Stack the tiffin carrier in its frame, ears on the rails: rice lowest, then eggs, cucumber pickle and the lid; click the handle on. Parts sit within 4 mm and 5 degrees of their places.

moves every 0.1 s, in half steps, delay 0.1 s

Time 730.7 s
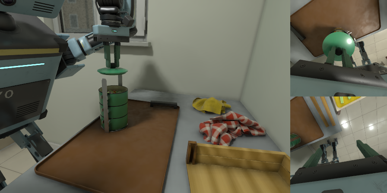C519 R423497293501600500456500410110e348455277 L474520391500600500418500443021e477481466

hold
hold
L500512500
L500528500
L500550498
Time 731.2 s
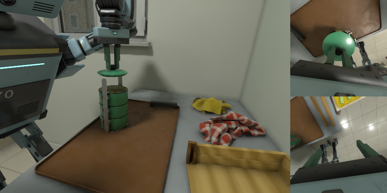C519 R423497293501600500456500410110e348455277 L474523391500600500418500443021e478482466

L500562498
L500554500
L500538502e503512505
L500522500e502506502
L498514500e500502500
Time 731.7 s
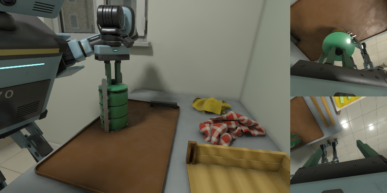C519 R423497293501600500456500410110e348456277 L474535391500600500418500443021e479487467

hold
L500502500
hold
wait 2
L500500500500500500514
hold
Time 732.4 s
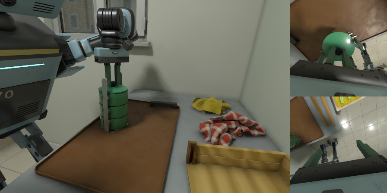C519 R423497293501600500456500410110e348456277 L474536391500600500418500443021e479488467

hold
hold
L500498500500500500511
L500488500
L502470500
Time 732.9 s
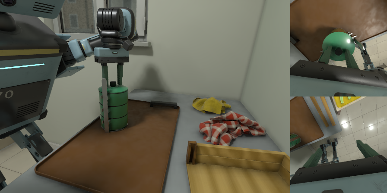C519 R423497293501600500456500410110e348456277 L474536391500600500418500443046e479487467

L505444505500496500500
L513428512500492500500
L534436529500484500500
L556460548502478500504
L570490564500472500500e487510553
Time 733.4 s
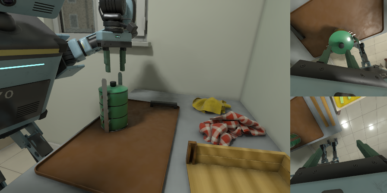C519 R423497293501600500456500410110e348456277 L480521395500600500423500436046e477484471

L575518569500470500500
L577536569500470500500
L576546567502472500500
L574548565500472498500
L574550565500470498500
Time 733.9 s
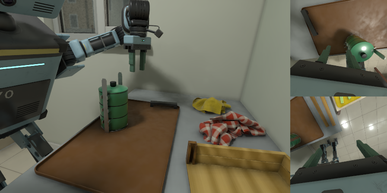C519 R423497293501600500456500410110e348456277 L499528414500600500443500418050e474492485

L574552565500470500500e492528531
L572554564500470500500e493524525
L570558562500470498500e493524523
L569562560500472498500
L565566557500472500500
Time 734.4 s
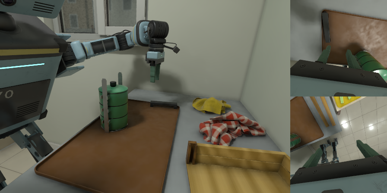C519 R423497293501600500456500410110e348455277 L519543431500600500468500405050e472500492

L558570550500472500500
L540566534500480498500
L522558519502490498500
L507538507
L502522500
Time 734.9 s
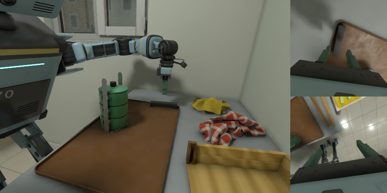C519 R423497293501600500456500410110e348455277 L530560441500600501485500401050e473506493

L500512498
hold
L498502500
hold
L500500500
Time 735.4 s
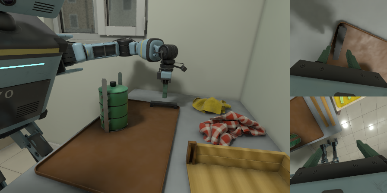C519 R423497293501600500456500410110e348455277 L529563441500600501485501401050e473507493

L500500500498498500500
hold
L500500500500500500500
L500502500
L500512500
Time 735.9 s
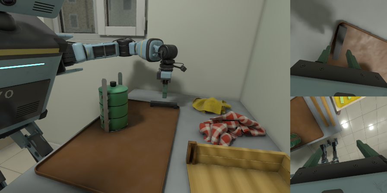C519 R423497293501600500456500410110e348455277 L530563441500600500486500401050e473507493

L500526502
L500544502
L498556500e501510496
L498546500
L500528500
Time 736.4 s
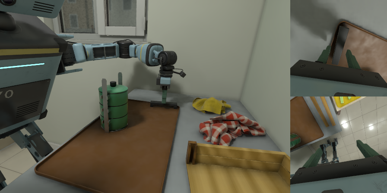C519 R423497293501600500456500410110e348455277 L529573441500600500486500401050e473509493

L500512500
hold
hold
L500500500500500500460
L500500500500500500460
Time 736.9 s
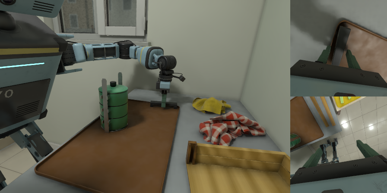C519 R423497293501600500456500410110e348455277 L529575441500600500486500401044e473510493

L500500500500500500460
L500500500500500500470
hold
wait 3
L500486500
L500470500
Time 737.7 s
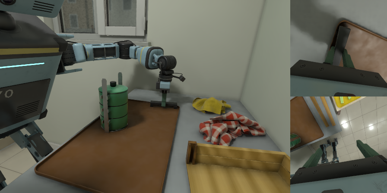C519 R423497293501600500456500410110e348455277 L529575441500600500486500401025e473510493

L500444500500508500500
L498426500500518500500
L495422495500528500500
L489428488502534500500
L479436479502538500500
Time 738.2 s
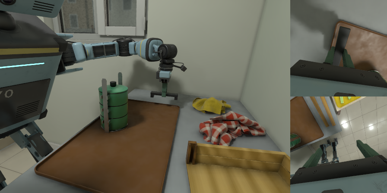C519 R423497293501600500456500410110e348455277 L528558441500600500470500405025e473505493

L468444471500538502500
L460450466500538502500e499476494
L459456462500538500500
L457458462500538500500
L455460460500538502500
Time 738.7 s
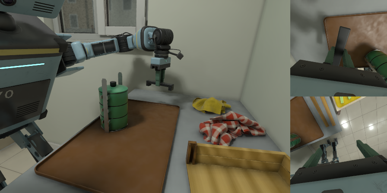C519 R423497293501600500456500410110e348456277 L519544432500600500439501421025e472499491

L455462460500538502500
L453464459500538500500
L453466459500538500500
L453466457500538500500
L453466457500538502500e505476478
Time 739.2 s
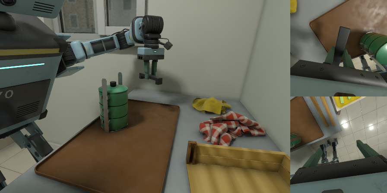C519 R423497293501600500456500410110e348456277 L507534421500600500415501448025e474495487

L453466459500538502500e503474478
L451466457500538500500
L453466457500536500500
L453466457500538502500
L451468459498538502500
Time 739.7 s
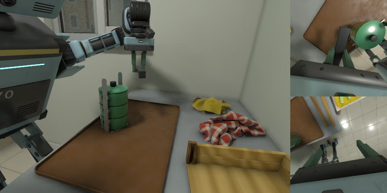C519 R423497293501600500456500410110e348456277 L494525409500600501402500481025e476489479

L451472457498538500500
L449472457500538500500e503472464
L448476454500538500500
L448482454500536500500
L453500457500528502500
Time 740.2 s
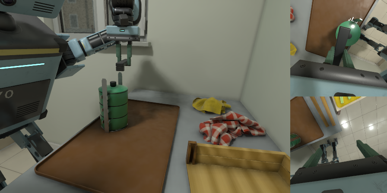C519 R423497293501600500456500410110e348455277 L481518397501600500401501517025e477483469

L464516467500516502500
L478520481500508500500
L493516493
L498510500
L500506500
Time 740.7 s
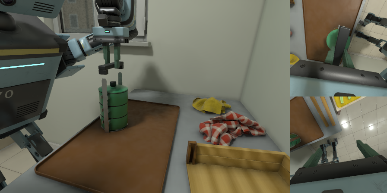C519 R423497293501600500456500410110e348455277 L474521391500600500404500528025e478483465

hold
L502502500
hold
L500500500
L500500500
L500506500
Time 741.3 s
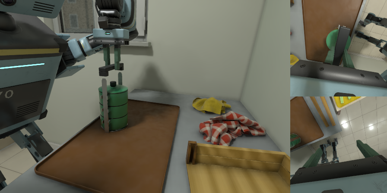C519 R423497293501600500456500410110e348456277 L474522391500600500404500528025e478484465

L500514500498498502500
L500518500
L500518500
L500518500
L500518500
